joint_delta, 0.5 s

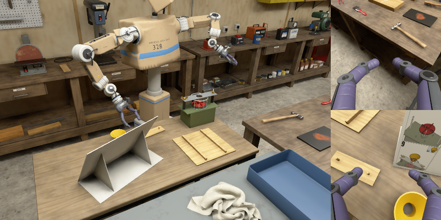R joints 35 88 -118 117 38 -16 156, 257 -438 130, 67 14 -73, 19 -98 -2, 81, tips 0 -49 146, 0 49 147. L joints 108 73 -126 135 -57 -63 -109, 422 449 318, 76 31 -57, 38 -93 -1, 23, tips 0 20 146, 0 -19 146. Torso joints 733. Base. Camera 1235 -1243 924, -58 65 -49, 74 67 1

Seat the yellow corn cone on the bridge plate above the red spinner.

R097296604314964439523501t500500499i500500500 L500500500500499500501501t500500501i500499501
